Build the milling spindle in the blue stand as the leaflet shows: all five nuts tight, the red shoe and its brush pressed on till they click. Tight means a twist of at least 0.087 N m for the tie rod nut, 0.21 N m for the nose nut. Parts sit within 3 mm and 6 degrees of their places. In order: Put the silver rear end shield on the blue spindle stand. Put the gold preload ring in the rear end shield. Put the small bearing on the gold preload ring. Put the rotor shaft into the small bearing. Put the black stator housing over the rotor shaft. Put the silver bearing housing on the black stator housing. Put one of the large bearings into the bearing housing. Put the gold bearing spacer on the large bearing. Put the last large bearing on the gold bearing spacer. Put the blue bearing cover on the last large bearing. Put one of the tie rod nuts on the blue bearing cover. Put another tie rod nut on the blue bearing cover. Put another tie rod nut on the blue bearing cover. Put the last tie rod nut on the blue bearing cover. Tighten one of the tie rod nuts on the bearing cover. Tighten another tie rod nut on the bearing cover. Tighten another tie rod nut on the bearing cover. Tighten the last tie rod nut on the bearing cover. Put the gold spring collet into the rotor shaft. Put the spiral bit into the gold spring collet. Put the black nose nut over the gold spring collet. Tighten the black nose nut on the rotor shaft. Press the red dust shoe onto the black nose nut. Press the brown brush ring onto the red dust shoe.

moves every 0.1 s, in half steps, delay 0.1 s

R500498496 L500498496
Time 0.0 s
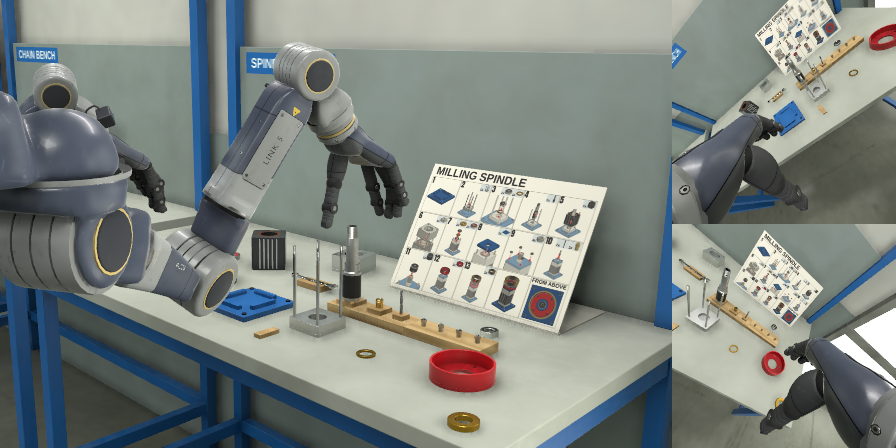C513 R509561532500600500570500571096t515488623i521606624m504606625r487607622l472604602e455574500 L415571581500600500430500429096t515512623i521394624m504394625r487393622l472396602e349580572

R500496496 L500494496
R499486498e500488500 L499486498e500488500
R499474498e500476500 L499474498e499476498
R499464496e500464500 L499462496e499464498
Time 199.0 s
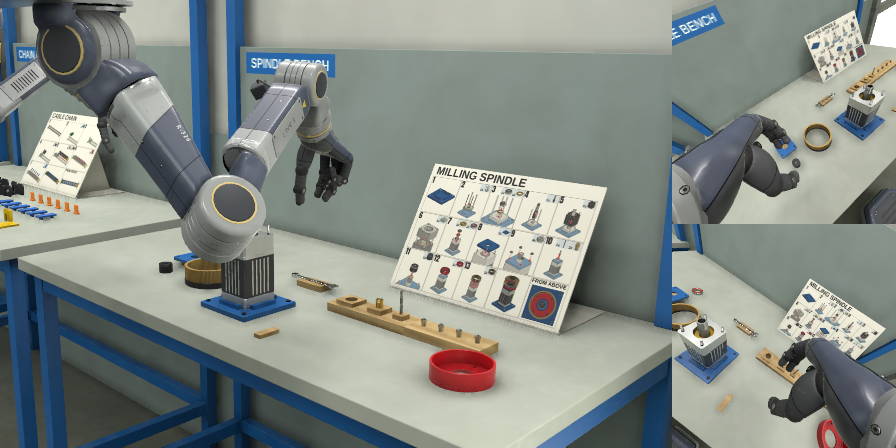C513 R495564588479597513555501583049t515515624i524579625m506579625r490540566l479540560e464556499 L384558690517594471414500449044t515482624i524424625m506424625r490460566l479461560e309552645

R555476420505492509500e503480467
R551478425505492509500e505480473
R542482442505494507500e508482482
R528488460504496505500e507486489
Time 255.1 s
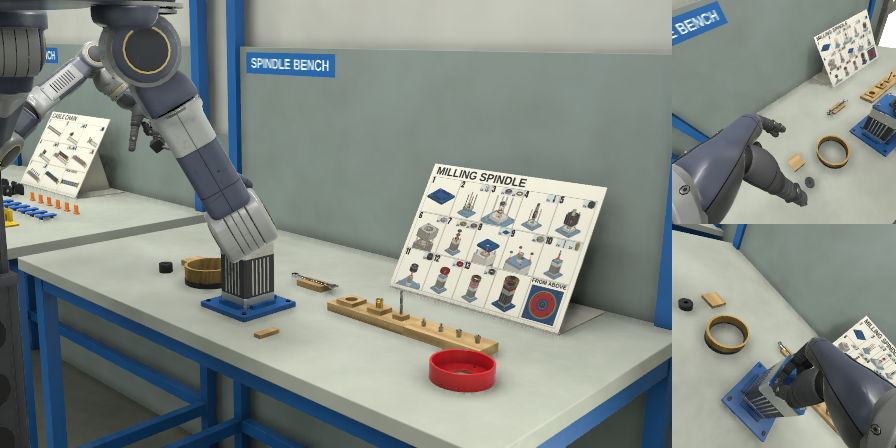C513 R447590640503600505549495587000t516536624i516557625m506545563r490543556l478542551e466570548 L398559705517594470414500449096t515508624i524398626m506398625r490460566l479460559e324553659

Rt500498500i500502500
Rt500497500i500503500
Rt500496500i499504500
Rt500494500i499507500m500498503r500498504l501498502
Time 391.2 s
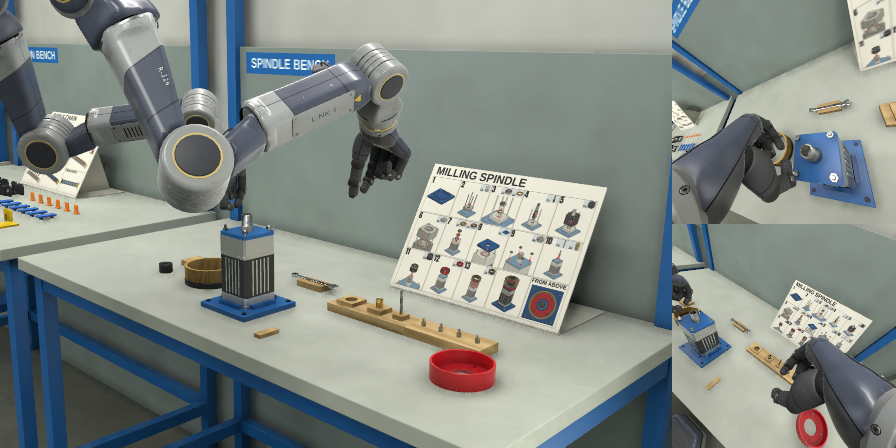C513 R512558570470594517549499587012t515528625i515566625m506544574r490540566l479539560e457540498 L450584644500600499471499404007t518469607i518437608m507456574r490460566l479461560e365549626

L529490532500544500500
L523500528499538498500
L513518517499524498500
L503530507
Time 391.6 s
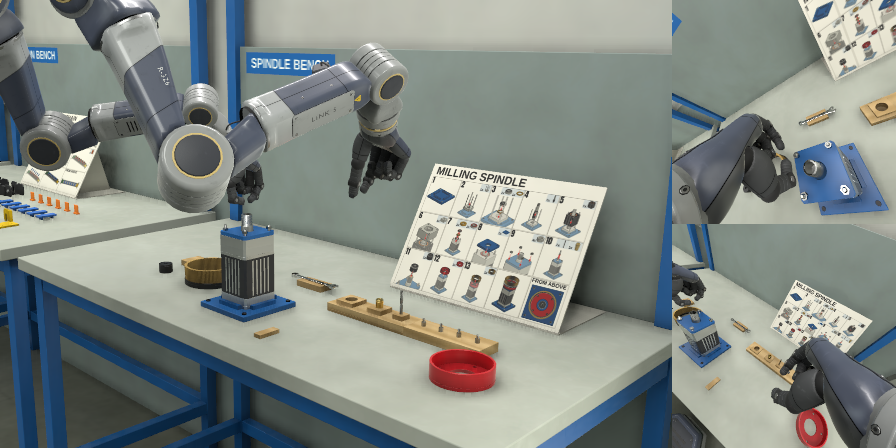C513 R512558571470594517549499587012t515528625i515566625m506544574r490540566l479539560e457540499 L456583651500600499445499417007t518469607i518437608m507456574r490460566l479461560e363548629

L498522501
hold
hold
L496500500
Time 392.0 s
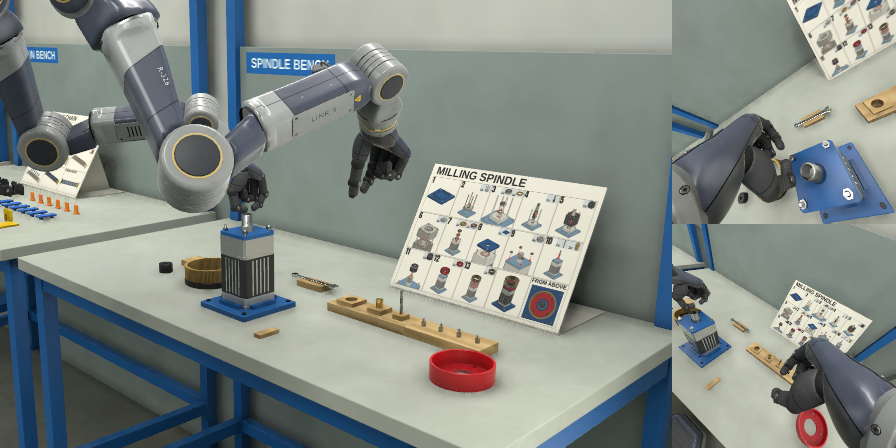C513 R512558570470594517549499587012t515528625i515566625m506544574r490540566l479539560e457540498 L457587651500600499443499418007t518469607i518437608m507456574r490460566l479461560e363548628

L496502500
L496512501502500499500
L496524501
L496530500
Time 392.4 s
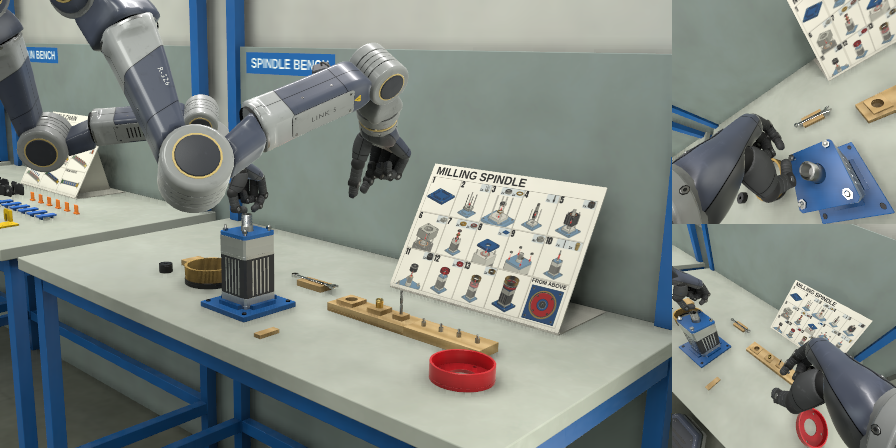C513 R512558570470594517549499587012t515528625i515566625m506544574r490540566l479539560e457540498 L457588651500600500443500418007t518469607i518437608m507456574r490460566l479461560e362548628

L497526499
L496516500
hold
hold
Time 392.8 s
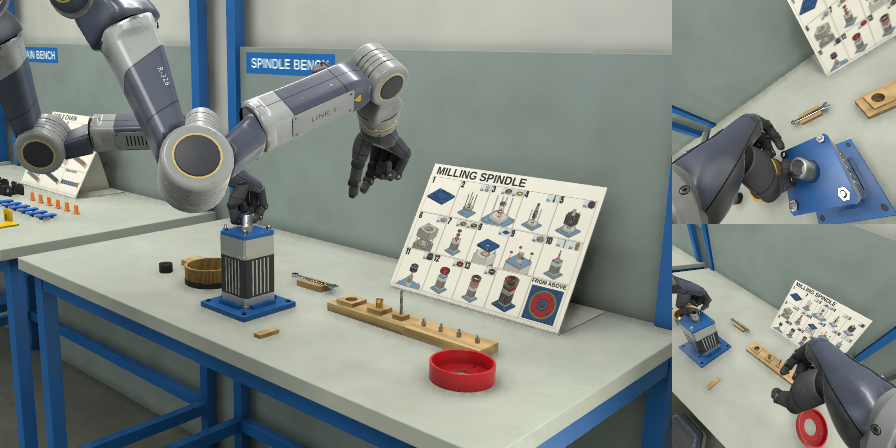C513 R512558570470594517549499587012t515528625i515566625m506544574r490540566l479539560e457540498 L457594651500600500443500418007t518469607i518437608m507456574r490460566l479461560e362549627

Lt500496500i501504500
Lt500495500i501505500
Li501505500
Li499500500
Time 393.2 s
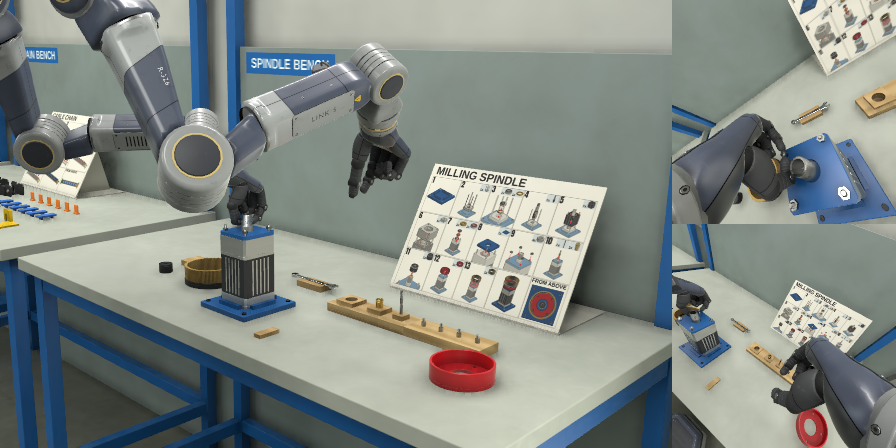C513 R512558570470594517549499587012t515528625i515566625m506544574r490540566l479539560e457540498 L456594651500600500443500418001t518465607i519441608m507456574r490460566l479461560e362549627

hold
Lt500502499i500503499
Lt501497496i502508496m500500498r500500498l500500498
Lt501492495i502512494m500500497r500500497
Lt501490494i502512493m500500497r500500497l501500497
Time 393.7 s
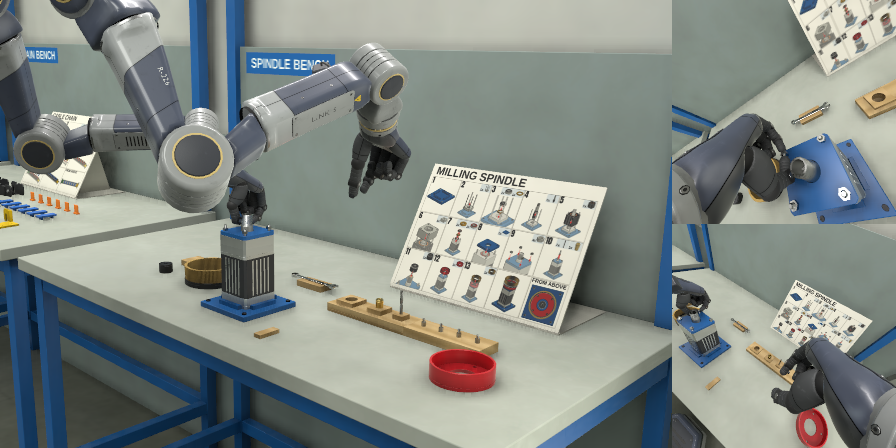C513 R512558571470594517549499587012t515528625i515566625m506544574r490540566l479539560e457540498 L457594651500600500443500418000t518463605i519443607m507456572r490460564l479461558e362549627

Lt501491496i502512494m500500497r500500497
Lt501490496m500500497r500500497l501500498
Lt501494498i502509496m500500497r500500497l500500498
Lt501493497i502510495m500500497r500500497l500500498
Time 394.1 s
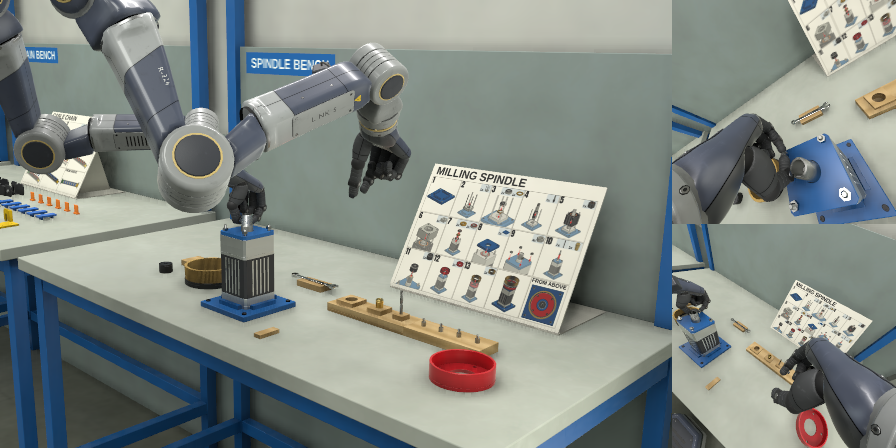C513 R512558570470594517549499587012t515528625i515566625m506544574r490540566l479539560e457540498 L457594651500600500443500418000t518463605i518443608m507456569r490460561l479461556e362549627

Lt501492495i502511493m500500497l500500498
Lt501490495i502512492m500500497r500499497l500499498
Lm500500497l500499498
Ll500499498
L497500499500508500500t501491495m500499498r500499498
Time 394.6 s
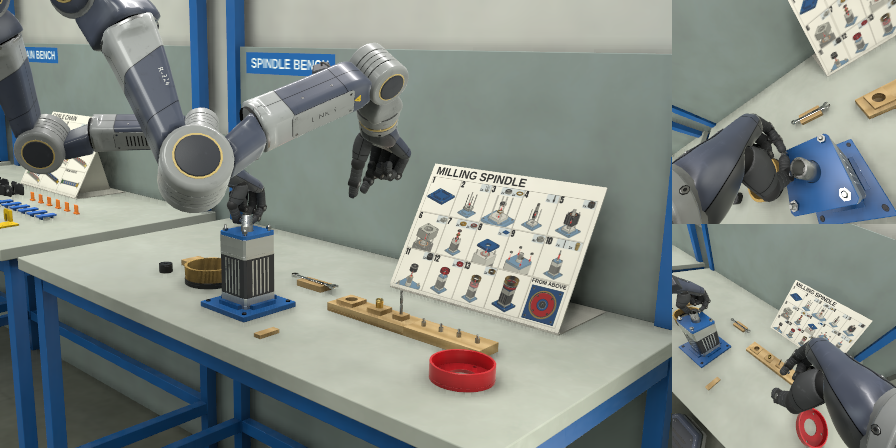C513 R512558570470594517549499587012t515528625i515566625m506544574r490540566l479539560e457540498 L457594651500600500443500418000t518463605i519443608m507456564r490459558l479460553e362549627

L497500499500542500500
L498500501500578500500
L498500501502592499500r499498499l500499499e464494529
L498498501501594497500
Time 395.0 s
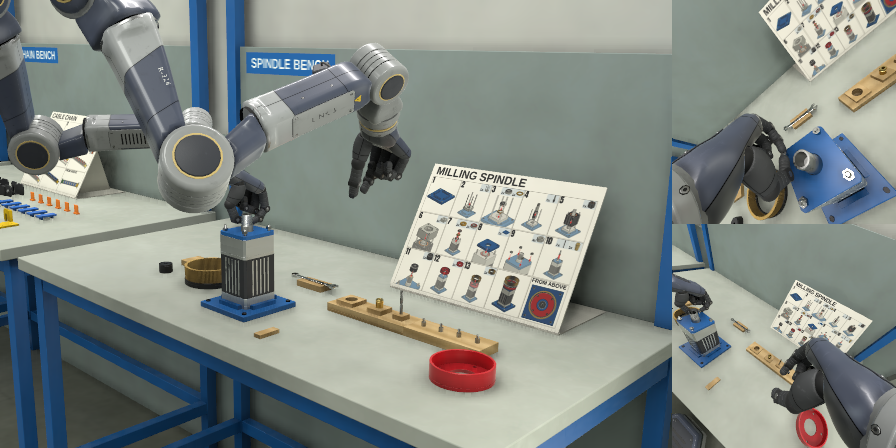C513 R512558570470594517549499587012t515528625i515566625m506544574r490540566l479539560e457540498 L457594651499600500416499446000t518463605i519444608m507455563r490458556l478459551e356549630

L500498500499594498500
L499500498500594500500
L497500499500596500500
L497500499500596500500
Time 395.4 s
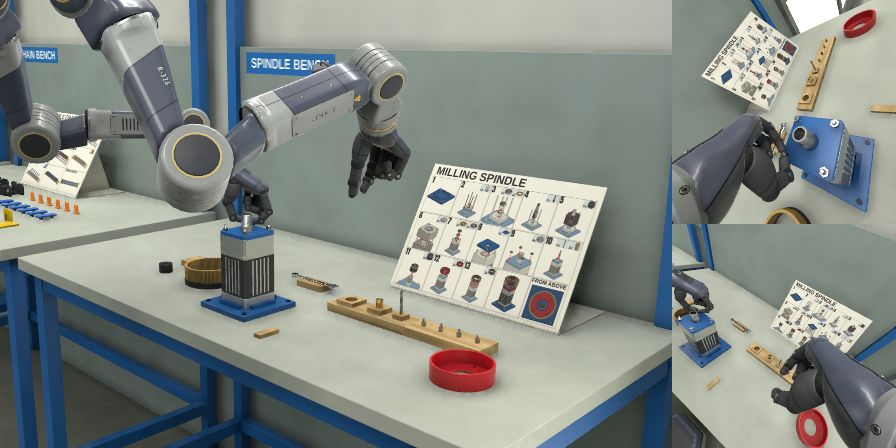C513 R512558571471594517549499587012t515528625i515566625m506544574r490540566l479539560e457540498 L457594652499600500401499513000t517463605i519444608m507455563r490457556l478458551e357541642

L497500499500598500500
L499500498499596498500t502492496i502510494
L499498498499568498500t501497499i501504498
L497498499499532498500t500501500i499500500
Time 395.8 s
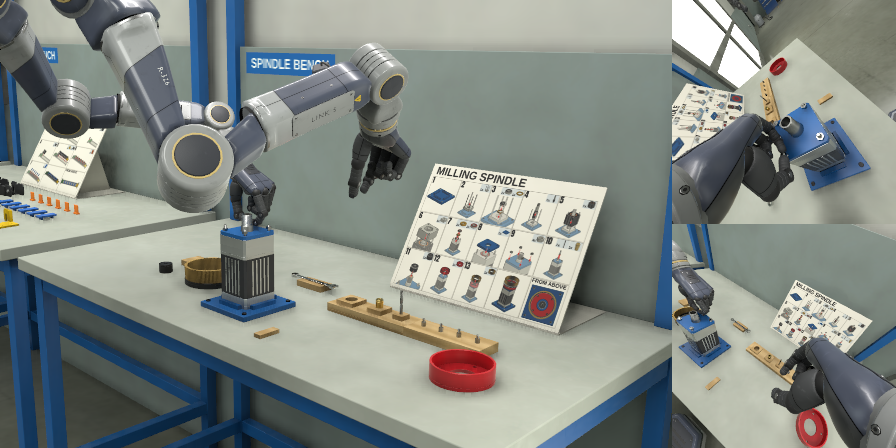C513 R512558570470594517549499587012t515528625i515566625m506544574r490540566l479539560e456540498 L458594651500600501432499574000t518463605i520444608m507455563r490457556l478458551e372531649

L496498500499508498500t499502500i498498500
L496498500500494500500t499503501i499497500
L496498500500474500500t500504502i500496500
L496500501500452500500t500502500
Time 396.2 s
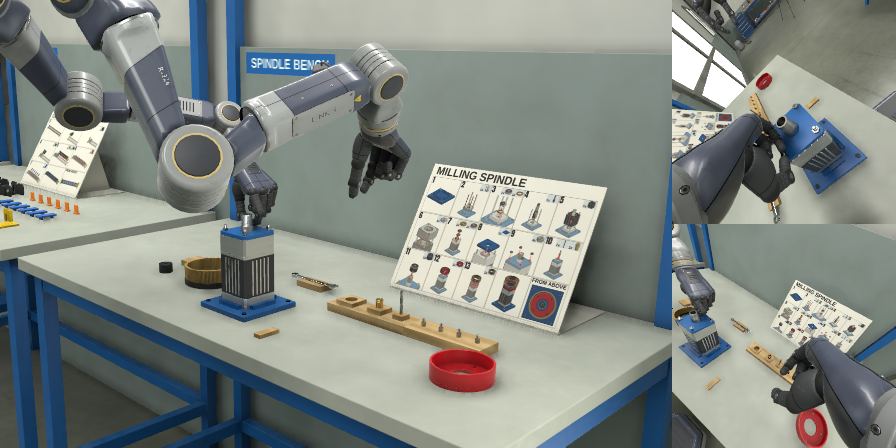C513 R512558570470594517549499587012t515528625i515566625m506544574r490540566l479539560e456540498 L458594651500600500435500576003t517466605i519441608m507455563r490457556l478458551e370532649

L494500502500430500500t500501500i499497500m500501505r500501502l500501501
L494500500500414500500m500500506r500502506l501502505e433542474
L495498498500408500500t500501501m500500506r500502504l500502504
L497496497499408498500m499500506r500501507l501501506
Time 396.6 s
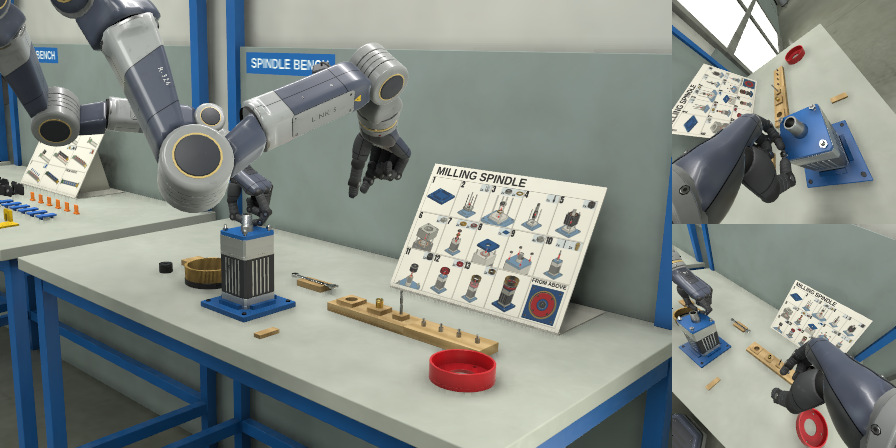C513 R512558571470594517549499587012t515528625i515566625m506544574r490540566l479539560e456540498 L457594652499600500408499538006t517468605i518438608m507456567r490458558l478459552e360539645

L497498499501408497500t500496501i501505500m499501506r500501506l501501505
L497498499502406499500
L497498499500406500500i501505500m500500502e520532428
L496500500500402500500t500498500i500505500e536524431
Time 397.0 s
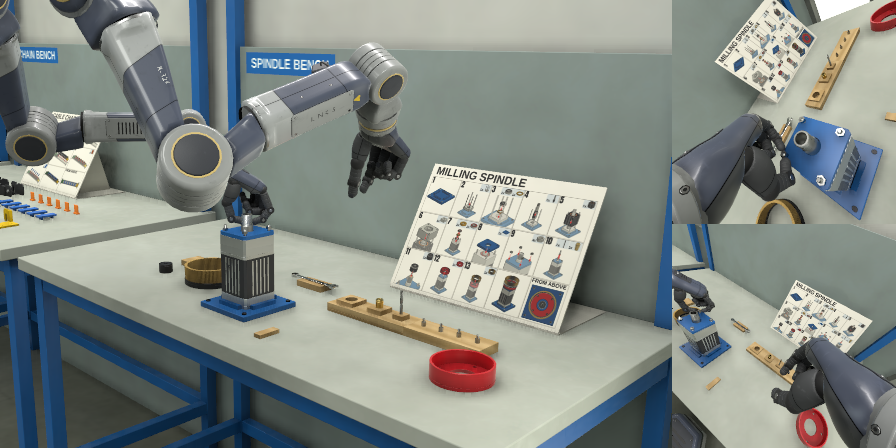C513 R512558570470594517549499587012t515528625i515566625m506544574r490540566l479539560e457540499 L457594651500600500408500462001t517465607i519441608m506457574r490460566l479461559e355549629

L493502498501406502500t500503500i500505500
L495502498503438501500t501499498i501504498m500500499r500500499
L494504500501472502500m500500498r500500498l500499498
L493504498501494502500t501496498i501504497m500500497r500500497
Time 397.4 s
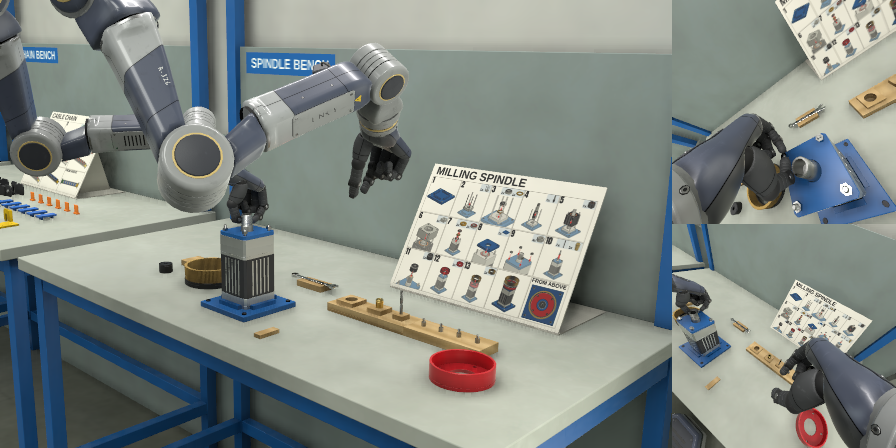C513 R512558570470594517549499587012t515528625i515566625m506544574r490540566l479539560e457540499 L457593651501600501441501419000t518465606i519444608m506457574r490460566l479461559e362550624

L493502498501508502500i500505498m500500497l500500498
L493502498501532502500t500495498m500500497r500499497l500500498
L494502500499554503500i501506497m500500497l500499498
L494502500499574503500t499494497i501507496r500499498
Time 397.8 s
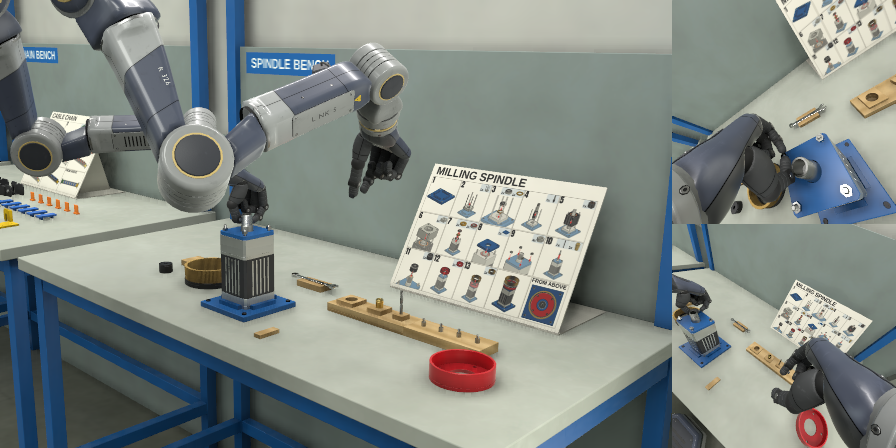C513 R512558570470594517549499587012t515528625i515566625m506544574r490540566l479539560e456540498 L457593651501600501430501428000t518465606i518444608m506456570r490459562l478461556e359550624

L496504500500588500500t500494497m500500498r500500498l501499498
L496502501500596500500t500493497i502508496r500500498
L496502501500598500500i502509495m500499498
L496502501500598500500t501492496r500499498l500500499
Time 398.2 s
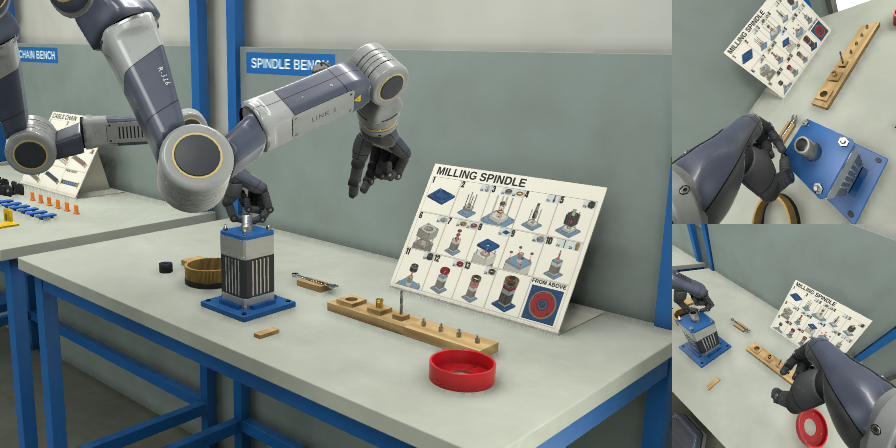C513 R512558570470594517549499587012t515528625i515566625m506544574r490540566l479539560e456540499 L457593651500600500401500486000t518464606i519444608m506456568r490459560l479459554e356547632

L496504501500600500500
L496504501500602500500t501491495i501510494m500500498l500500499
L496504501500604500500
L499502503500584500500t500495498i501506497m500500499
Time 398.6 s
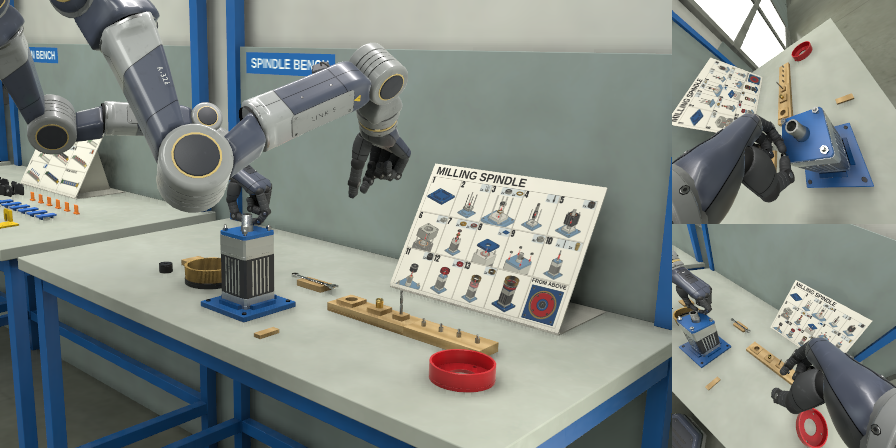C513 R512558570471594517549499587012t515528625i515566625m506544574r490540566l479539560e456540499 L457594651500600501417499556000t518465606i518444608m506456566r490458558l478459553e368536645

L499500503497546499500t500500501i501500500m500500501
Lt500501500i501499500
L497500503499500498500t500503501i500497500
L496500501500482500500t500505500i500496500l500500501
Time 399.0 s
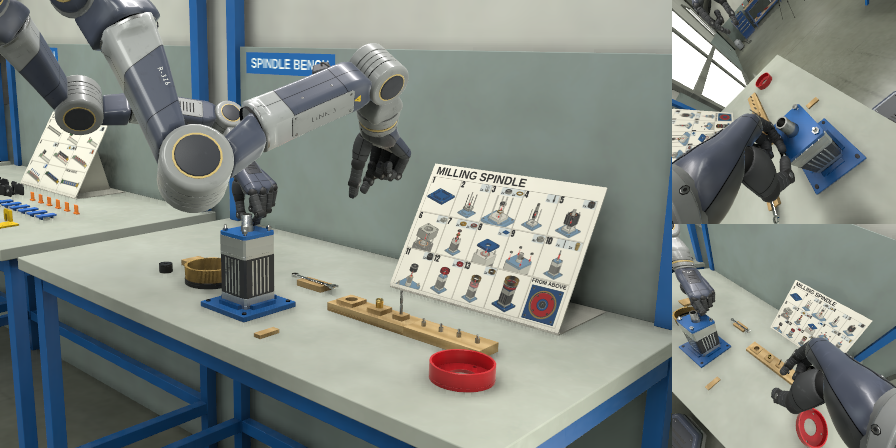C513 R512558570470594517549499587012t515528625i515566625m506544574r490540566l479539560e456540499 L458594651500600500437500578001t518465606i519443608m506456566r490458558l478459553e373532647

L496498500500460500500t500503500e460524496
L496500500500436500500i500498500
L493500498500416500500i499498500m500501504r500502503l500500502
L493498498499404498500m500500505r500501505
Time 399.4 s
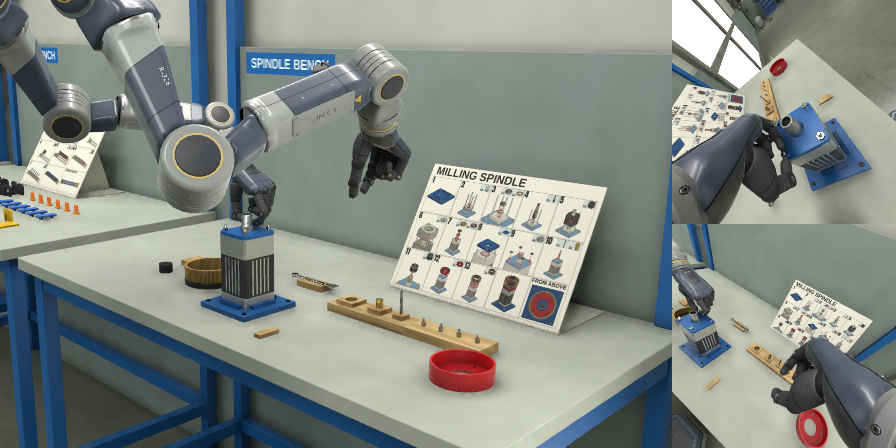C513 R512558571470594517549500587012t515528625i515566625m506544574r490540566l479539560e456540498 L458594652499600501418499557006t518469606i519439608m506456566r490458558l478459554e365537645

L496496500499404498500m500500506r500500504
L497496499499406498500t500496500i500505500m500500505r500500505l501502504
L499498498502406499500i500505500
L499500498502406499500i500505500l501501503e515526432
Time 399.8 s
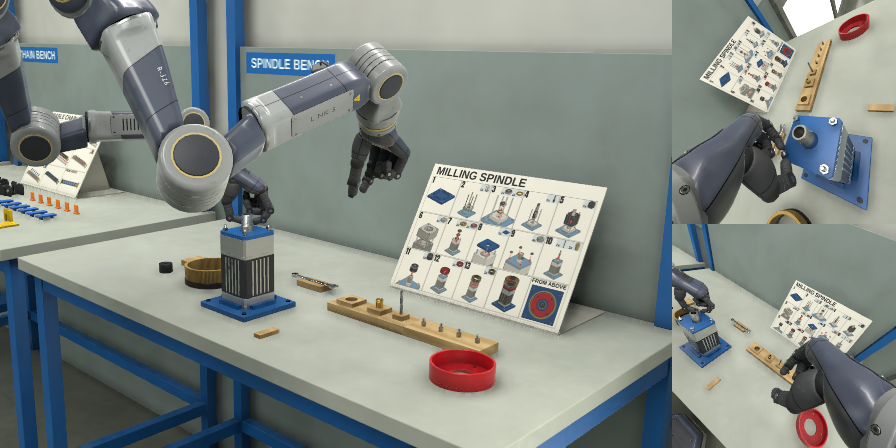C513 R512558570470594517549499587012t515528625i515566625m506544574r490540566l479539560e457540498 L457594652500600500402500481004t518467606i518440608m506456573r490459564l478461557e355549630

L497500499500402500500t500497500i501505500e535520427
L493502498501400502500t500503500i501505500e548510439
L493502498501430502500t500501500i500501499
L495502498501470502500t500498498i500504497m500500498r500500498l500500499
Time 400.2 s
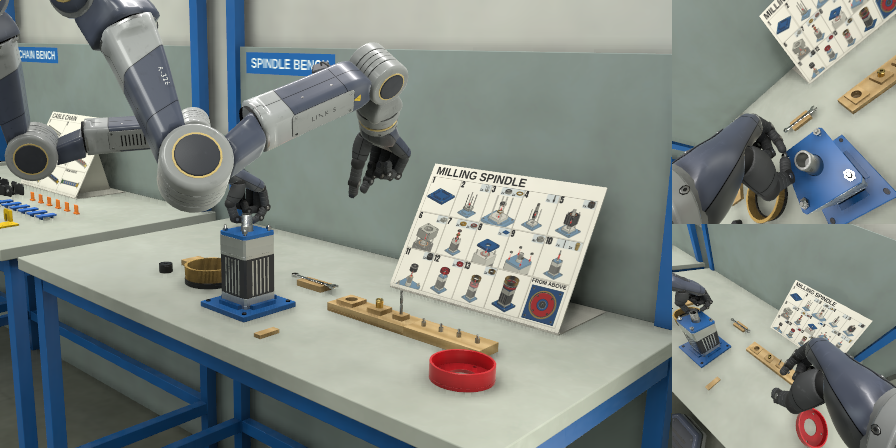C513 R512558570470594517549499587012t515528625i515566625m506544574r490540566l479539560e457540498 L457593651501600500437501422001t518466606i519443609m506456574r490459566l479461559e362552618

Lt500496498i501504496m500500497r500500497l500500498
Lt500495498i501506497m500500497l500500497
Li501505498m500500498r500500498
Lt500498499i500502499m500500501r500500501l500500501
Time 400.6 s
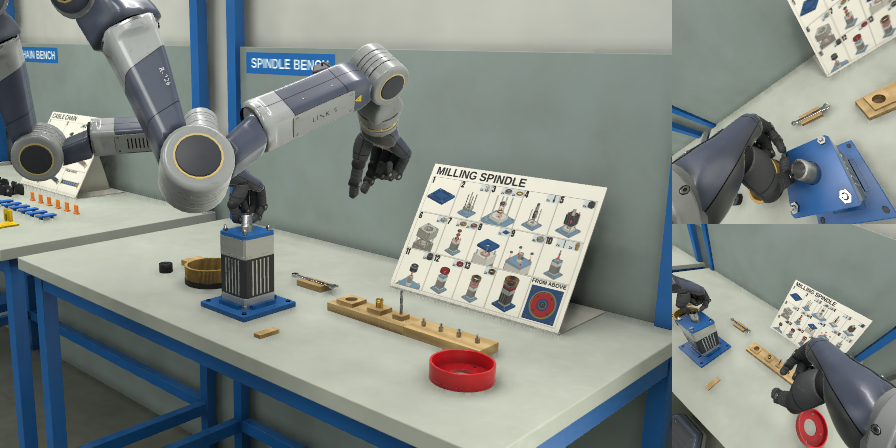C513 R512558571470594517549500587012t515528625i515566625m506544574r490540566l479539560e457540498 L457593651501600500443501418000t518465605i519443608m506456571r490459563l479461557e363551618

L495502498t500501500i500499500
Lt500503501i500498500
L495502498500500500500t500504500i500497500
Lt500506501i499496500
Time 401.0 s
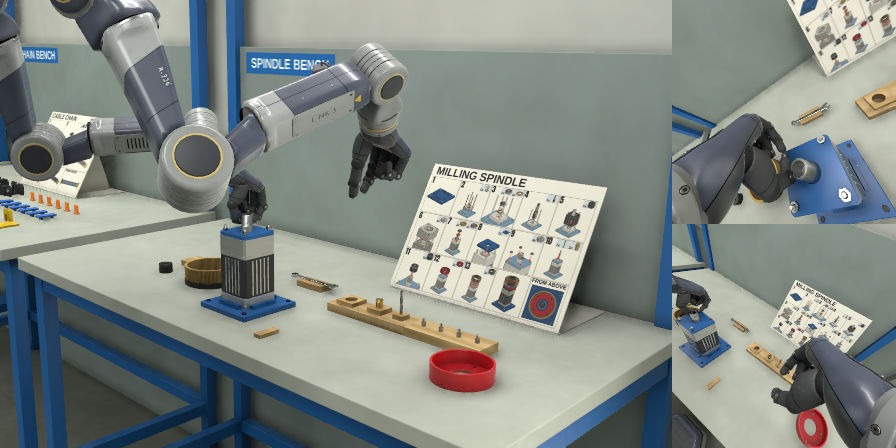C513 R512558570470594517549499587012t515528625i515566625m506544574r490540566l479539560e457540498 L457594651500600500443501418004t518467606i519441608m506456572r490459564l479461558e363551618

Lt500502500i499496500
Lt500501500
L498498501i500497500m500500501r500500501l500500501
hold
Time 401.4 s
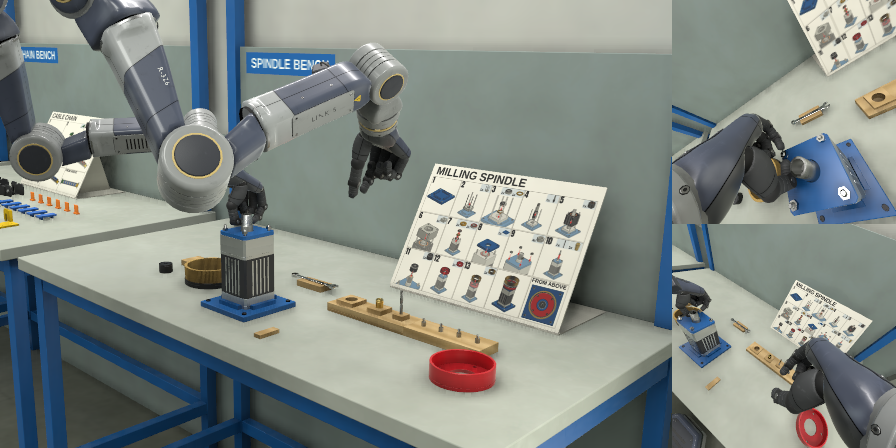C513 R512558570470594517549499587012t515528625i515566625m506544574r490540566l479539560e457540498 L456594651500600500443501418008t518470606i518438608m506456572r490459564l478461558e363552618

Lm500500502r500500501
hold
Lr500500501
hold
Le502496510
Le498492524
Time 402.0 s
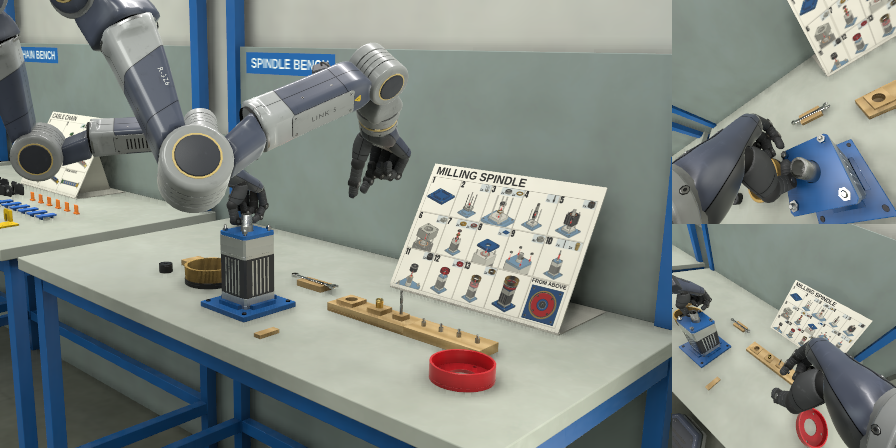C513 R512558570470594517549499587012t515528625i515566625m506544574r490540566l479539560e457540498 L457594651500600500443501418009t518470606i518436608m506456574r490460566l478461559e363551619

Le498490535
Le497488537
Le498486541
Le499484543
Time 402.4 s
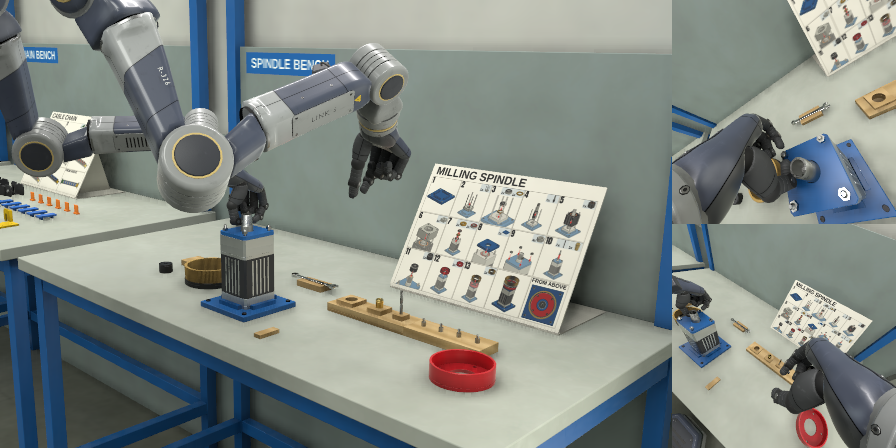C513 R512558570470594517549499587012t515528625i515566625m506544574r490540566l479539560e457540499 L457594651500600501443501418009t518470606i518436608m506456574r490460566l478461559e362549626

Le502482544
Le502478546
Le504474545
Le505470547
